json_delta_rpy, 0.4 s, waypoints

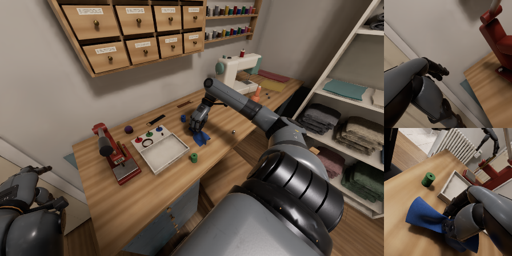R 467 -418 69, 1 4 -100, -3 100 4, 0, tips 19 44 120, 25 60 125, 6 59 124, -13 57 122. L 518 167 156, 43 0 -90, -90 1 -43, 96, tips 17 13 122, 29 -106 123, 6 -107 125, -18 -107 121. Base. Head -41 43. Camera 112 -54 554, 55 -48 -69, -66 -75 0

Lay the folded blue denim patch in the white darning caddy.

{"right": {"position": {"x": 0.5, "y": -1.0, "z": 10.4}, "rotation": {"roll": -0.8, "pitch": 0.5, "yaw": -0.1}, "thumb": {"thumb_x": 2.0, "thumb_y": 21.0, "thumb_z": -10.1}, "index": {"index_x": -2.0, "index_y": -20.8, "index_z": -8.9}, "middle": {"middle_x": 0.0, "middle_y": -8.9, "middle_z": -4.1}, "ring": {"ring_x": 0.0, "ring_y": -3.8, "ring_z": -1.0}}, "left": {"position": {"x": 0.3, "y": -0.3, "z": -0.5}}}
